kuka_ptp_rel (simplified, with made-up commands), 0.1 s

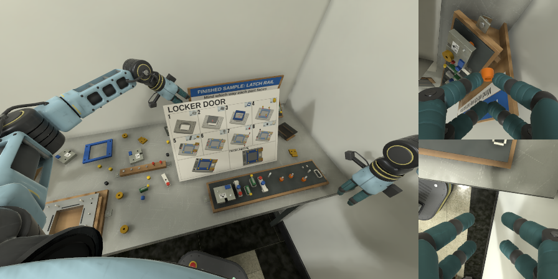R joints 73 73 -87 103 81 -82 84, 433 -376 90, -5 -5 -100, 60 -80 0, 28, tips 18 -22 131, 19 22 131, -19 21 131, -19 -22 131. L joints 70 54 -69 79 -91 54 71, 650 263 187, 51 -39 -77, 62 79 1, 9, tips 19 12 131, 19 -13 131, -19 -7 130, -19 6 130. Torso joints 767. Base. Camera 128 18 612, 61 16 -77, 25 -97 0

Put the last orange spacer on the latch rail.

R: PTP_REL {A1 -0.51, A2 1.66, A3 0.13, A4 0.27, A5 0.34, A6 1.23, A7 1.14}
R: GRIP(28.0)
L: PTP_REL {A1 2.33, A2 -1.99, A3 -0.02, A4 0.82, A5 -0.77, A6 2.10, A7 2.46}
L: GRIP(0.0)
L: SET_index({index_x 0.0, index_y 1.0, index_z -1.0})
L: SET_middle({middle_x 0.0, middle_y 0.1, middle_z -1.1})
L: SET_ring({ring_x 0.0, ring_y -0.1, ring_z -1.1})
